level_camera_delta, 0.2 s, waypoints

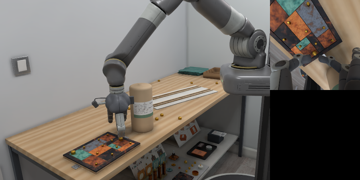R -87 462 964, 0 100 0, -17 0 99, 20, tips 0 -23 157, 30 120 161, 0 20 160, -30 119 162. Base. Camera 510, -2 28 96, 100 5 0

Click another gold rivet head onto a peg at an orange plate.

R502455501500499500501t500500500i500504496m500500500r500505496 B500500500
